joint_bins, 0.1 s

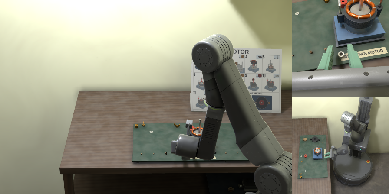R joints 18 44 127 -117 50 -10, 426 -250 911, 20 -79 -58, -97 -25 0, 29. Torso joints 472. Camera 20 1298 1965, 31 -83 -46, -94 -35 0

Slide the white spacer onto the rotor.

128 129 128 128 128 128 66 128
